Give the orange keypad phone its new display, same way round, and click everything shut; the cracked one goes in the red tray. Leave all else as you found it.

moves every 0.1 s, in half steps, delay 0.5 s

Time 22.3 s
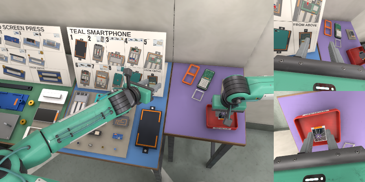C561 R558720339500600499401500513033e651667332 L493694367553556564583478449050e399632272

R501510498
R503506499502500501510
R503502499502500501508
hold
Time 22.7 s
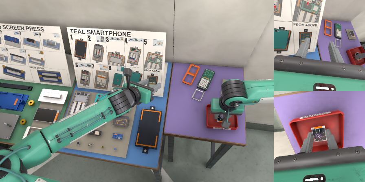C561 R558727339500600499401501513033e651671331 L493694367553556564583478449050e399632272

hold
hold
hold
R501476498
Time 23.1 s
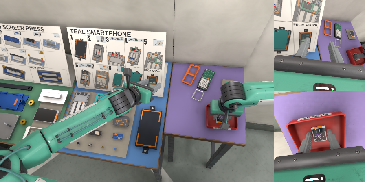C561 R558729339500600500401500513041e651672331 L493694367553556564583478449050e399632272

R504452502
R512448523500502500500
R522458546500504500507
R531474565500506500500
R537490577500510500500
R538498579500510500500
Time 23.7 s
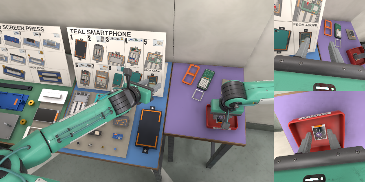C561 R559724339500600500401500513041e652669331 L493694367553556564583478449050e399632272

R538500579500510500500
R537502577502510501500e505492498
R535504571502510501500
R527512553
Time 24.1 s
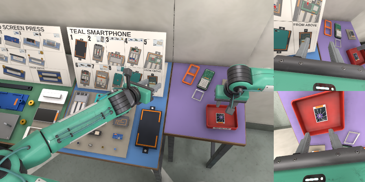C561 R565718353500600500402500518048e655666330 L493694367553556564583478449050e399632272

R515520530
R508516512
hold
R501498498
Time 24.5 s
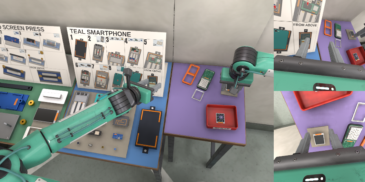C561 R573719370500600499403500526048e657665329 L493694367553556564583478449050e399632272

R501498498500502500500
hold
R501498498
R501500498500500500494
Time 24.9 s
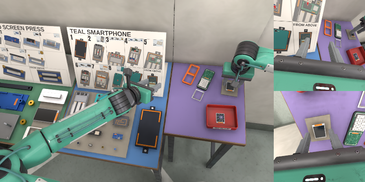C561 R575722374500600500404500526048e657666329 L493694367553556564583478449050e399632272

R501508498
R500518500
R500520500
R501514498
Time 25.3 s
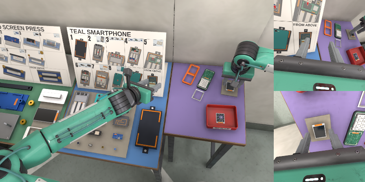C561 R575722374500600500404500527048e657666329 L493694367553556564583478449050e399632272

R501506498
R501504498
hold
hold
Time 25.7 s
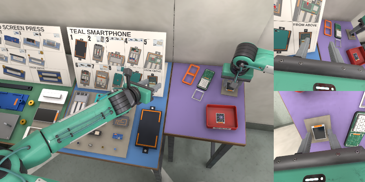C561 R575725375500600499404500527042e656668329 L493694367553556564583478449050e399632272

R501498498502500501489
hold
hold
R503498499500500500496
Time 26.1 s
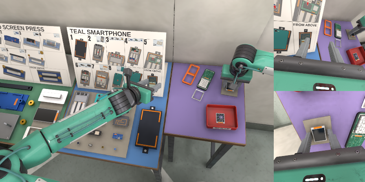C561 R575727375500600500404500527042e656668329 L493694367553556564583478449050e399632272

hold
hold
R500496500
R493484506
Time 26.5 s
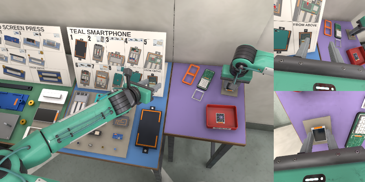C561 R575727375500600500404500527033e657668329 L493694367553556564583478449050e399632272

R481474514500504500500
R457480534500516500500
R438492554501526498500
R428498563501530498500
R431500560502528501500
R449508543504518502500
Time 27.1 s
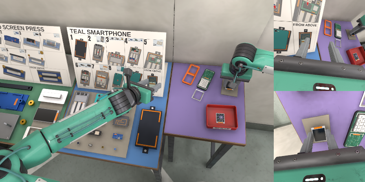C561 R573724376500600500404500528033e654667330 L493694367553556564583478449050e399632272

R472514525
R489510511502502501500
hold
hold
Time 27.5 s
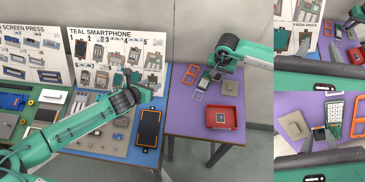C561 R558723389500600499412501548033e635667337 L493695367553556564583478449050e399632272

hold
R503506499
R503512497
R502512496
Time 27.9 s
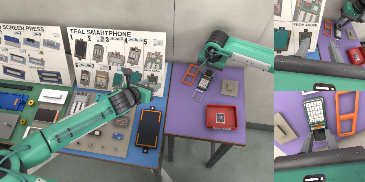C561 R554726393500600500414500551033e630668338 L493694367553556564583478449050e399632272

R501506498
R501502498
R503500499500502500500
hold
R503500499500500500500
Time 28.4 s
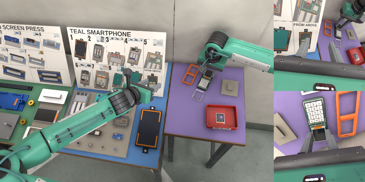C561 R554727393500600500414500550033e630669338 L493694367553556564583478449050e399632272

R503500499500500500510
R503500499500500500508
hold
R501498498
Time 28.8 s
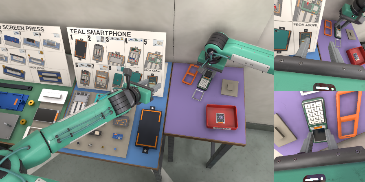C561 R554728393500600500414500551033e630669338 L493694367553556564583478449050e399632272

R500496496
R495478487
R488462473500500500514
R473470447
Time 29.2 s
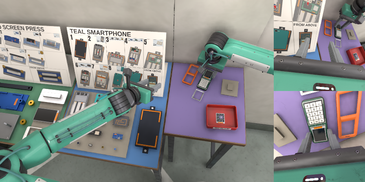C561 R554728393500600500414500551041e630669338 L493694367553556564583478449050e399632272

R461490423500498500500
R454498413
R455500418500498500500
R465506435
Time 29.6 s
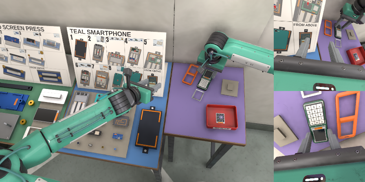C561 R552724390500600500414500551043e630667338 L493694367553556564583478449050e399632272

R476510453
R489506476
hold
R503498499
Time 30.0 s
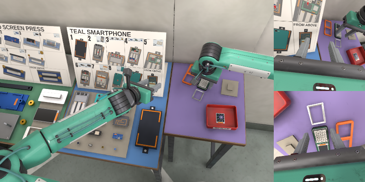C561 R542723373500600500413500550055e629668339 L493694367553556564583478449050e399632272

hold
R503500499500500500494
R503510503
R502520505500498500500
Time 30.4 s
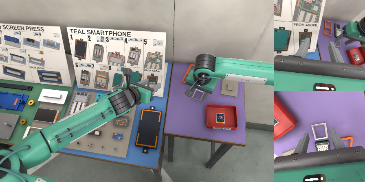C561 R539725367500600500413500550055e628669339 L493694367553556564583478449050e399632272

R503522503
R502516501
R503508499
R503504497
hold
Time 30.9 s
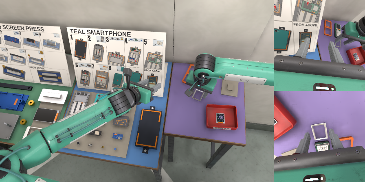C561 R539727368500600500413500549049e628670339 L493694367553556564583478449050e399632272

R501498498
R501498498500500500460
R501498498500500500460
R503498499499500502460
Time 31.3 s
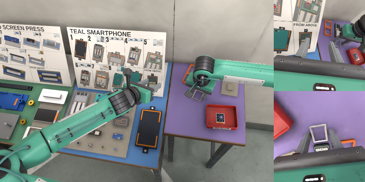C561 R539730368500600500413500549049e628671338 L493694367553556564583478449050e399632272

R503498499499500502490
R503494499500500500490
R503478503502500501490
R510464513
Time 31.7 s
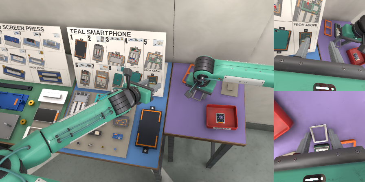C561 R539730368501600500413501549040e628671338 L493694367553556564583478449050e399632272

R528470542500502500500
R546486572
R553494585500502500500
R552498583
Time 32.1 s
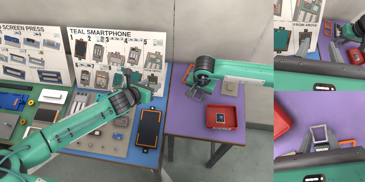C561 R539728368500600500413500549040e628671339 L493694367553556564583478449050e399632272

R541500563
R528504542503502499500
R515504521
R505500504500500500500
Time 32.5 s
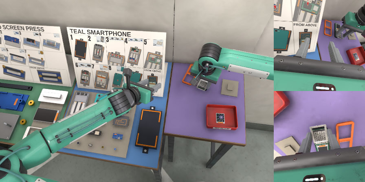C561 R548724382500600499413500550040e630668338 L493694367553556564583478449050e399632272

hold
hold
R502506496
R501514498
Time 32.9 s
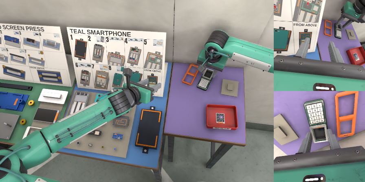C561 R554725393500600500414500551040e630668338 L493694367553556564583478449050e399632272

R503512499
R501506498
R502504496
R502504496
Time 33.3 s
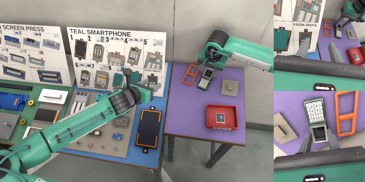C561 R554726393500600500414500551040e630668338 L493694367553556564583478449050e399632272

R503510499
R503516499
R503522499
R503526499
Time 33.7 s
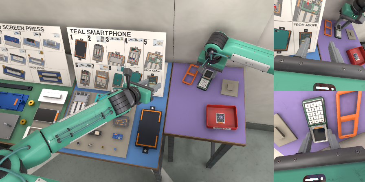C561 R554728393500600500414500551040e630669338 L493694367553556564583478449050e399632272

R503528497
hold
hold
R503518497
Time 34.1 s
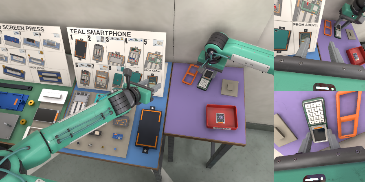C561 R554728393500600500414500551040e630669338 L493694366553556564583478449050e399632272

R503508497
R503500497
R503494497
R503492497
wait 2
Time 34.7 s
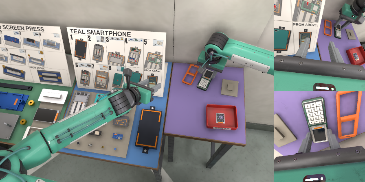C561 R554728393500600500414500551040e630669338 L493694367553556564583478449050e399632273

hold
R501500498
R501504498500500500510
R501502498500500500508
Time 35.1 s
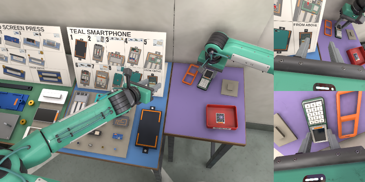C561 R554727393500600500414500551040e630669338 L493694367553556564583478449050e399632272

hold
hold
R501496498500500500515
R489480500
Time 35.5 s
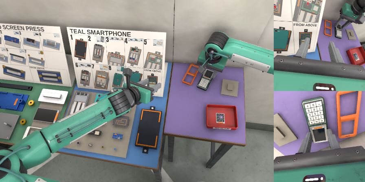C561 R554728392500600500414500551041e630669338 L493694367553556564583478449050e399632272

R471464503502498501500
R440472507502496501500
R420492509
R427506508500498500500
R451510508
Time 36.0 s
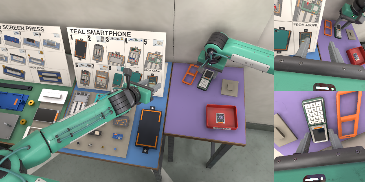C561 R553726393500600500414500551063e629668339 L493694367553556564583478449050e399632272

R477506503
hold
hold
hold
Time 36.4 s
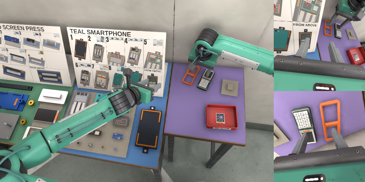C561 R539723394500600500413500549063e614667340 L493694367553556564583478449050e399632272

R501510498500500500494
R501520498
R503518499
R503512499
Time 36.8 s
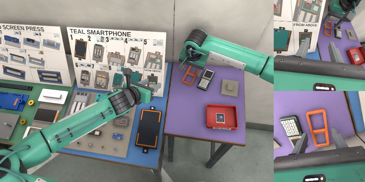C561 R535725395500600500413500549063e610667340 L493694367553556564583478449050e399632272

R503508497
R502504496
R503500499
R503498499500500500460
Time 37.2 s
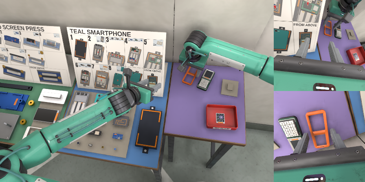C561 R534728395500600500413500549057e610669340 L493694367553556564583478449050e399632272

R503498499500500500460
R501498498500500500460
R502498496500500500490
R503496497500500500490
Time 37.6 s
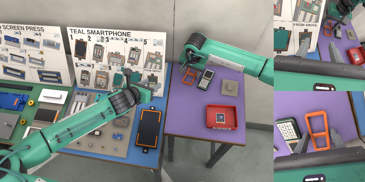C561 R534729395500600500413500549057e610670340 L493694367553556564583478449050e399632272

R503484497500500500490
R506472496
R526470485
R548476473500502500500
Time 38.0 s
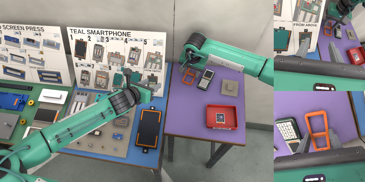C561 R534729395500600500413500549047e610670340 L493694367553556564583478449050e399632272

R562486466499504502500
R562496466
R548502473
R529504482
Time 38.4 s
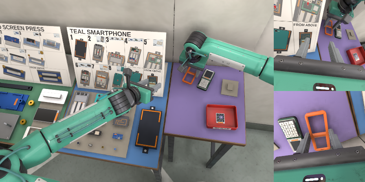C561 R535726395500600500413500549047e613667340 L493694367553556564583478449050e399632272

R515504491
hold
hold
hold
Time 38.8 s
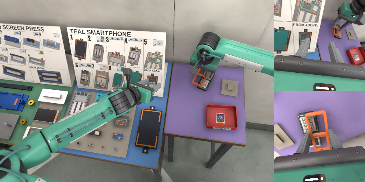C561 R548724388500600500413500550047e629667339 L493694367553556564583478449050e399632272

R503504499
R503510499
R503510499500502500500
R503508499
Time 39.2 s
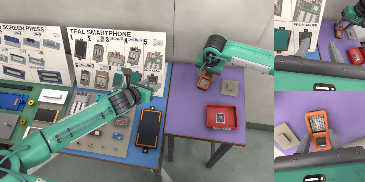C561 R550725387500600500413500550047e631668338 L493694367553556564583478449050e399632272

R501506498
R501504498
R503500499502496501500
R503500499502494501500
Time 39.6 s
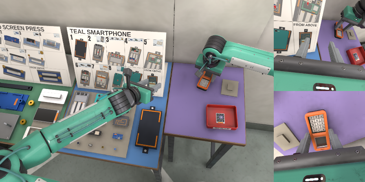C561 R551726387500600500414500551047e631669338 L493694367553556564583478449050e399632272

R501500498500502500500
R502500496500510500500
R502500496500502500500
R501500498500492500500
